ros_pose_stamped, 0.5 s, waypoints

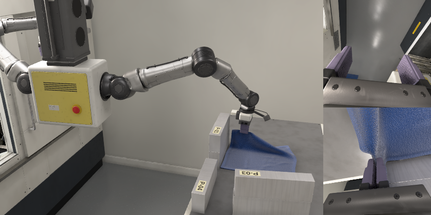R 252 -774 1355, 1 5 -100, -99 14 0, 4. L 368 316 1688, 0 0 -100, 0 -100 0, 94. Camera -1297 -765 2082, 90 24 -37, 25 -97 -3
right_pose: {position: {x: 0.2516, y: -0.7738, z: 1.3549}, orientation: {x: -0.655, y: 0.755, z: 0.018, w: 0.020}}
right_gripper: {position: 0.0039}
left_pose: {position: {x: 0.3677, y: 0.3160, z: 1.6876}, orientation: {x: 1.000, y: 0.000, z: 0.000, w: 0.000}}
left_gripper: {position: 0.0940}

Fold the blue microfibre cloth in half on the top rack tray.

right_pose: {position: {x: 0.2170, y: -0.7651, z: 1.3647}, orientation: {x: -0.654, y: 0.755, z: 0.026, w: 0.033}}
right_gripper: {position: 0.0000}
left_pose: {position: {x: 0.3679, y: 0.3159, z: 1.6875}, orientation: {x: 1.000, y: 0.001, z: 0.000, w: 0.000}}
